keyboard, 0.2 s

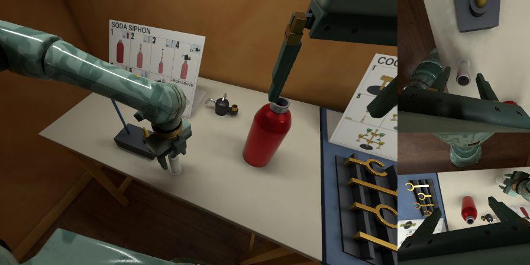R 157 139 171, 0 100 0, -97 0 24, 110. L -74 440 270, -1 100 -1, 69 1 73, 60. Base. Camera 1397, 0 77 64, 100 0 0

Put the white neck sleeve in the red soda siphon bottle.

L> f4
